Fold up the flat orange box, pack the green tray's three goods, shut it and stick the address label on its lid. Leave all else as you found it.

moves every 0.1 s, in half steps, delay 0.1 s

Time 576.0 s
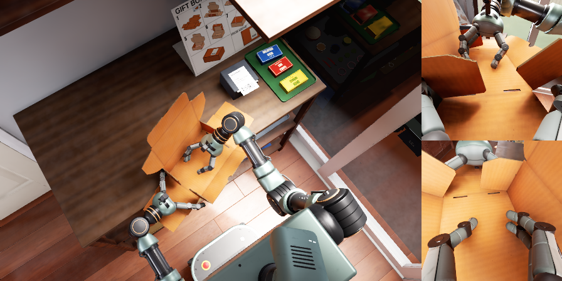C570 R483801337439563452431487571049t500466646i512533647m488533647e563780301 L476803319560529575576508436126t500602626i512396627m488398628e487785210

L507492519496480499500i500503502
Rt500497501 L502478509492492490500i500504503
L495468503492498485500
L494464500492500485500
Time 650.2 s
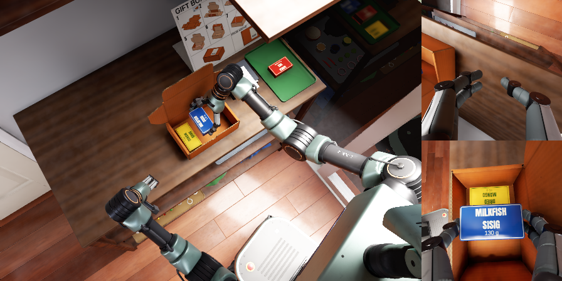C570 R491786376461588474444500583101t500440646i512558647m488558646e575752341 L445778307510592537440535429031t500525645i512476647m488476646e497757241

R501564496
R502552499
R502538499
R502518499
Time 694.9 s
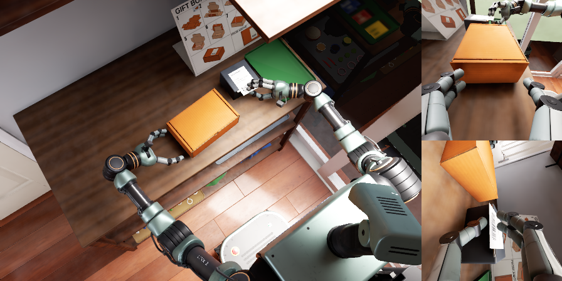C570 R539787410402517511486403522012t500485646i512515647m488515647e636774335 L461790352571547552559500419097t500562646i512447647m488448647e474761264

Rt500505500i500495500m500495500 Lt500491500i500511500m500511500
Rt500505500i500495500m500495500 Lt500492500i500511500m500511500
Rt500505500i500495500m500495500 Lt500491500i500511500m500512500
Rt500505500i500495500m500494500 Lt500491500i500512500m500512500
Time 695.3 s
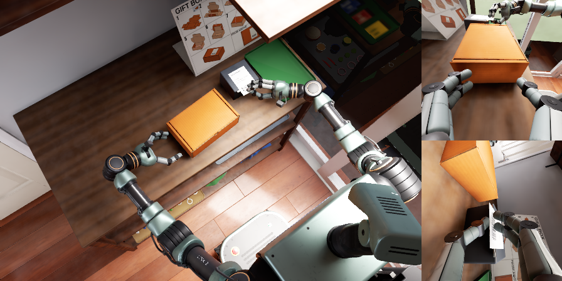C570 R539787410402517511486403522002t500490646i512510647m488510647e636774335 L461790352571547552559500419076t500553646i512459647m488460647e474761264

Rt500503499i500497499m500496499 Lt500490500i500512500m500512500
Rt500513493i500491495m500488494 Lt500490500i500513500m500512500
Rt500522486i500484491m500481489 Lt500491499i500513499m500513499
Rt500525484i500482490m500478488 Lt500489499i500513499m500513499
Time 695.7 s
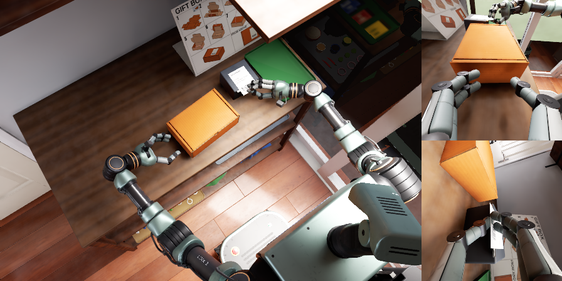C570 R539787411402517511486403521000t500494644i512505645m488508647e636774335 L461790352571547552559500419046t500539646i512475647m488476647e474761264

Rm500477488 Lt500488500i500506500m500505500
Ri500482491 Lt500488500i500505500m500505500
R503494497 Lt500488500i500504500m500503500
R503478497 Lt500487500i500504500
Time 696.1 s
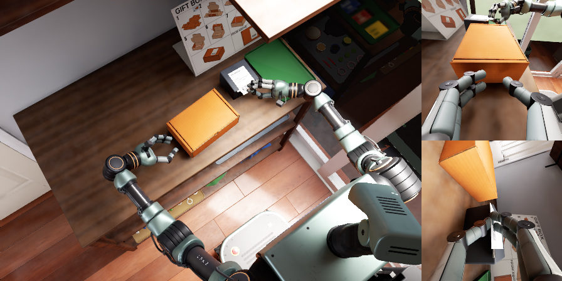C570 R539787411402516511486403521000t500495644i512505645m488508646e636774335 L461790352571547552559500419026t500527646i512483647m488483647e474761264

R504460495 Lt500495499i500504499m500504499
R506442491 Lt500498500i500501500m500501500
R509432490 Lt500496498i500503499m500502499
R510428486 Lt500487496i500508497m500507497
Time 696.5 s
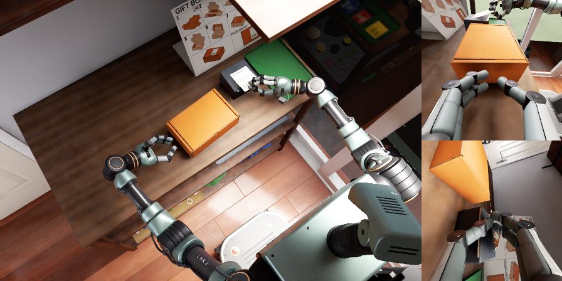C570 R540776410402517511486403522000t500495644i512505646m488507646e640772336 L461790352571547552559500419014t500518645i512487646m488487646e474761264

R512424480 Lt500499500i500499500m500499500
R518422472 Lt500496499i500503499m500504499
R518432472 Lt500504502i500496502m500496502
R509464482
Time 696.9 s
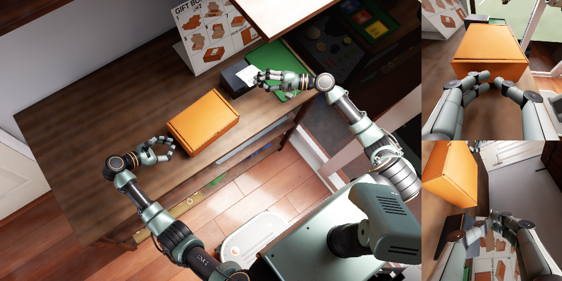C570 R543761405402517511486403522000t500495644i512505646m488507646e651765338 L461790352571547552559500419006t500512644i512489645m488489645e474761264

R502488492
hold
Li500499500
hold
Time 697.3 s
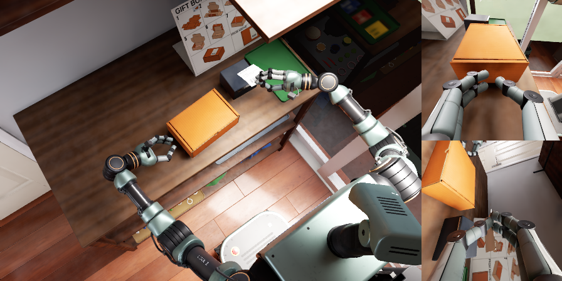C570 R543760404402517511486403522000t500495644i512505646m488507646e652765339 L461790352571547552559500419011t500515645i512487647m488486646e474761264

hold
R503498497i500481490m500480489
hold
R502498499
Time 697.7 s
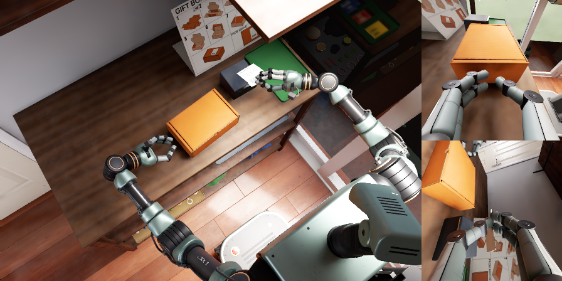C570 R543760404402517511486403522000t500495644i512505646m488507646e652765339 L461790352571547552559500419012t500515645i512486647m488486646e474761264

hold
hold
R458500480498494499500 L499470518507500512500
R415504462497488497500 L497444543513502526500
R396504457497486497500 L497440557516504533500
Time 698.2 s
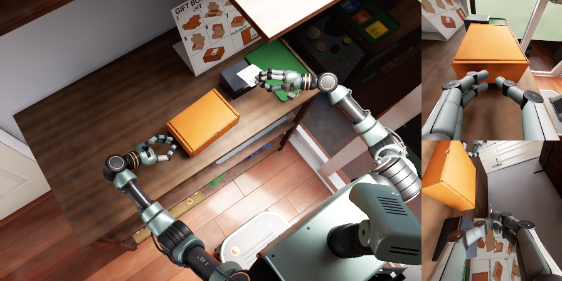C570 R537760402402517508485404522000t500495644i512505646m488507646e641771337 L461786355568550554559506419012t500515645i512486647m488486646e475760266

R396506457497484497500 L502450563516504533500
R398504458497484497500 L512462570516504533500
R402504457497486495500 L517478567516502531500
R404504457497486495500 L514490541511502522500
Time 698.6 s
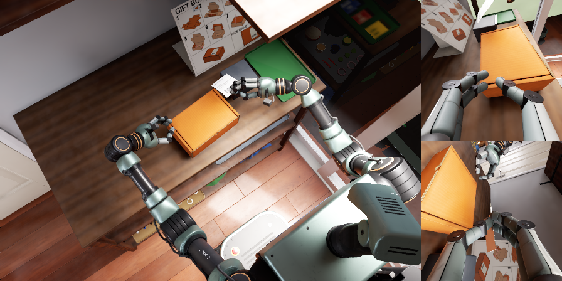C570 R515762393402519497481405523000t500495644i512505646m488507646e614777333 L462777370557558558552529420012t500515645i512486647m488486646e479756275

R400504456497484497500 L505494514
R400504456497486497500
R409504461497488497500
R445502475499492498500 L503498497
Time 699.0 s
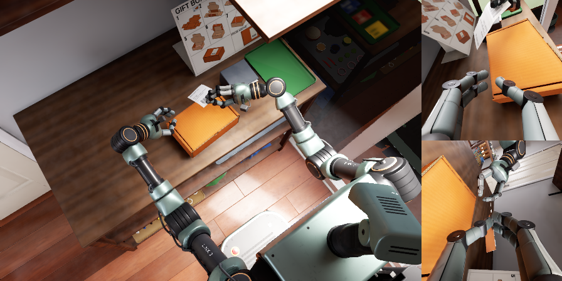C570 R493764384403521486476406523000t500495644i512505646m488507646e592774330 L462776374553560559549535420012t500515645i512486647m488486646e479755277

hold
R504498499
hold
R502498499
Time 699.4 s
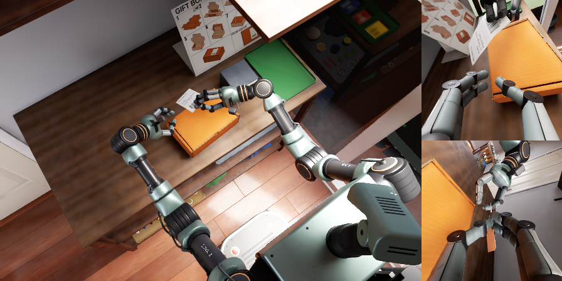C570 R488764382404522483474406522000t500495644i512505646m488507646e589774330 L462776373553560560549535420012t500515645i512486647m488486646e479756276

hold
L499498498
R502498501
Rt500523486i500480489 L501498498
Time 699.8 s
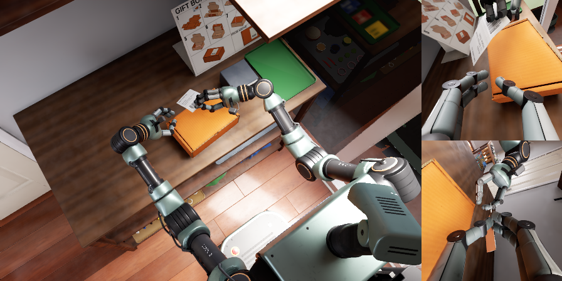C570 R488764382404522483474406522000t500495644i512505646m488507646e589774330 L462777373553560560549535420012t500515645i512486647m488486646e479755276

hold
hold
R501498498 B499501499
B494508490
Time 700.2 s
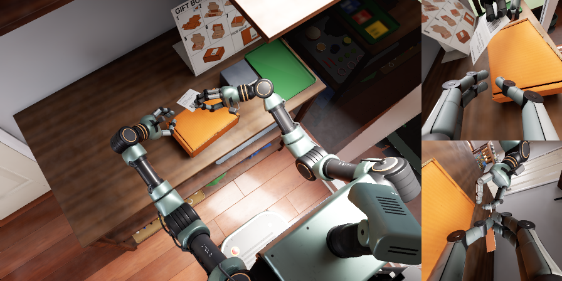C570 R488764382404522483474406523000t500495644i512505646m488507646e589774330 L462777373553560559549535420012t500515645i512486647m488486646e479755276

B486520474
B479531460
R499494487 B477535456
B480530463
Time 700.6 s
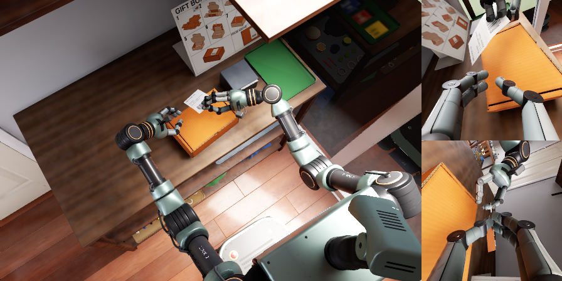C570 R498764378403522493477406525000t500495644i512505646m488507646e593774315 L471776372559560554541535416012t500515645i512486647m488486646e478756274

B488517479
hold
L507504512
hold
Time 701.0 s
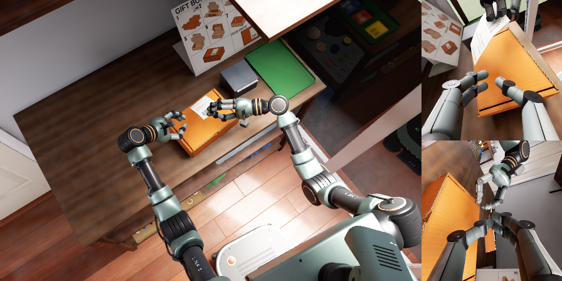C570 R500764375403522497478406526000t500495644i512505646m488507646e593773310 L472777370561560552538535414012t500515645i512486647m488486646e477755272

hold
hold
hold
hold
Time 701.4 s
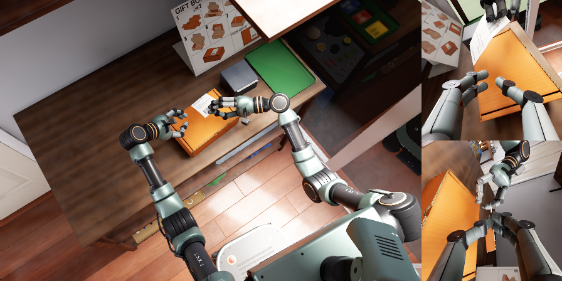C570 R500764375403522497478406526000t500495644i512505646m488507646e593774310 L473776371561560552538535414012t500515645i512486647m488486646e477756273

hold
hold
R502502499499500502500
R502518494494502507500t500522487m500479488 L501496496
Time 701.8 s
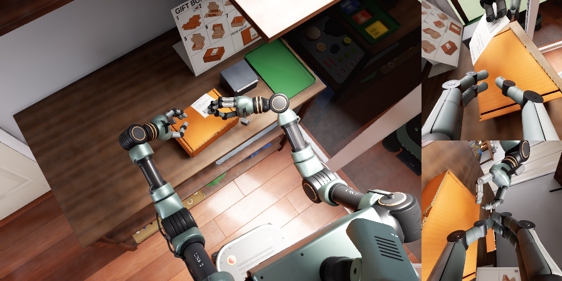C570 R500765376402522497478406526000t500495644i512505646m488507646e593774310 L473777371561560552538535414012t500515645i512486647m488486646e477755273

R502538494491504512500 L501496498
R503538497491502510500
R502530499
R501522498498500501500
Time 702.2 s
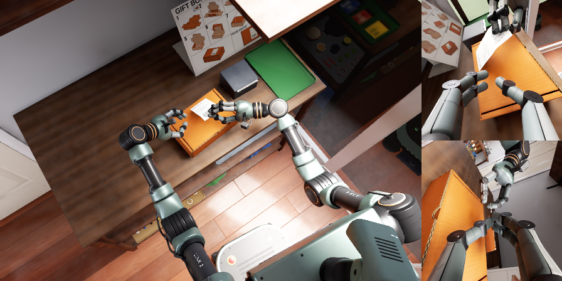C570 R500772376401515497484406532000t500495644i512505646m488507646e595775308 L473777371561560552538535414012t500515645i512486647m488486646e477755273

R501520496495500496500
R504516495487500488500
R506512493478500482500
R506512493475500479500
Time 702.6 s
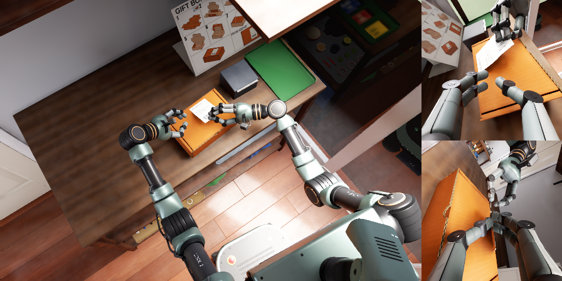C570 R501776375403522495478411540000t500495644i512505646m488507646e595775308 L473776371561560552538535414012t500515645i512486647m488486646e477755273

R506516493473500476500 L506500502
R506522491473500476500 L527504522
R506524493477500479500 L551508543
R505516495487500488500 L562510554
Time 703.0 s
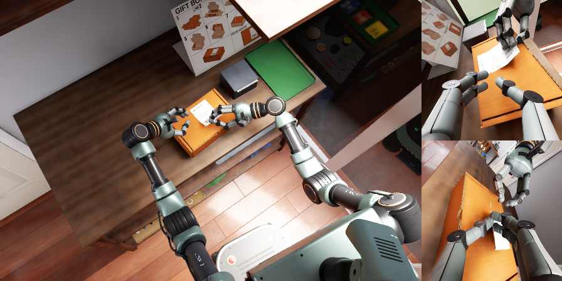C570 R502781374408537490464425556000t500495644i512505646m488507646e593774310 L478778376561560552538535414012t500515645i512486647m488486646e480754276

L557512549
L541520534
R503502497500500500500 L519530514
L506534502
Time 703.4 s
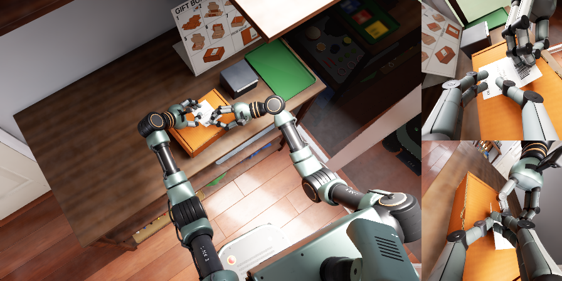C570 R502782373408538489463427558000t500495644i512505646m488507646e593773310 L487783384561560551537535414011t500514645i512486647m488486646e485750281

L501532498t500501501
L499532498
Lt500504503
Lt500505503
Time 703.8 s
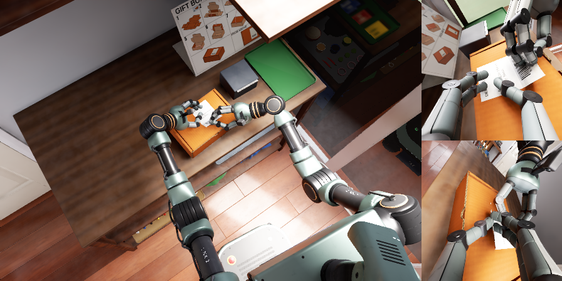C570 R502782373409539489462428558000t500495644i512505646m488507646e593773311 L487783384562559552537536415009t500511644i512486647m488485646e484749281

Lt500506503
Rt500517491i500484492m500484492 Lt500507504
Rt500506497i500494497m500494497 Lt500508504
Rt500499500i500501500m500501500 Lm500501500
Rt500498500i500502500m500502500 Lt500509504
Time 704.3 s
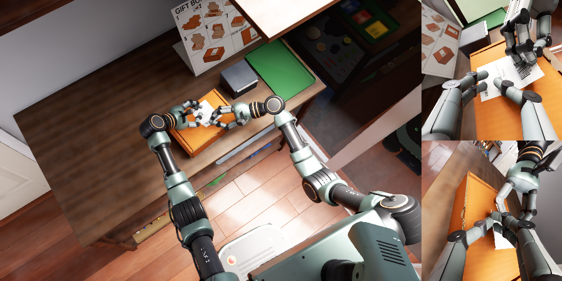C570 R502782373409539489463428558000t500494645i512507646m488508647e593773311 L487783384562559552537536415009t500512644i512486647m488485646e484749282

Rt500496500i500503500m500503500 Lt500510504
Rt500495500i500504500m500504500 Lt500511505m500502501
Rt500491500i500505500m500505500
Rt500490500i500505500 Lt500512505
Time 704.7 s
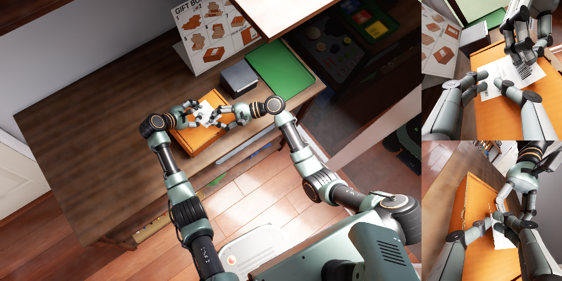C570 R502782373408539489463427558003t500491645i512511646m488512647e593773311 L487783384562559552537536415009t500512645i512486647m488486647e484749282

Rt500490501 Lt500512505m500501500
Rt500491501 Lt500513504
Rt500491501 Lm500500499
Rt500492501 Lt500514504
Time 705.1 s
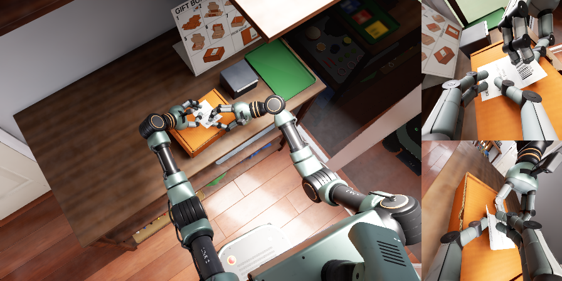C570 R502781373408539489463427558011t500486644i512514646m488514647e593773311 L487783384562559552537536415009t500513645i512486647m488487647e484749282

R502506499t500492502
R502504501495500496500 Lt500515505
R504500501489500493500 Lm500499500
R510496494491500495500 Lt500516505
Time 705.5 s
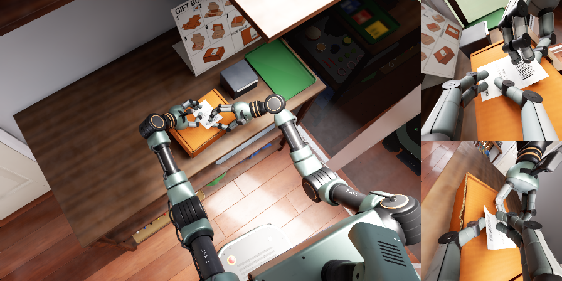C570 R502781373410541488460431561017t500480646i512514646m488514647e592772312 L487783384562559552538536415009t500513644i512486647m488487646e484749282

R521494485t500498501
R539490469499498502500t500500501 Lt500516505
R561484461501498502500t500500499
R580472472508496508500t500499499
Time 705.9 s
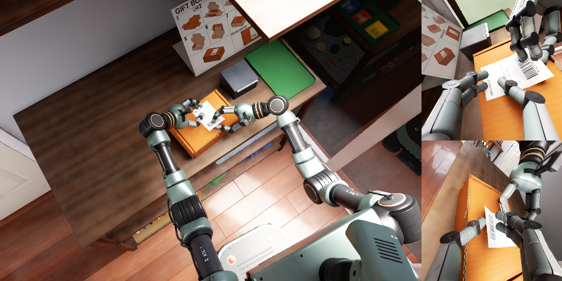C570 R508780369410541488460432561016t500481647i512514646m488514647e597776308 L487782384562558552538535415016t500519646i512486647m488486647e484749282

R589468500515498512500t500502499 Lt500509503
R582470518517498515500t500503499 Lt500510503
R578470525516500517500t500503499
R580468526518500517500t500502500 Lt500510503
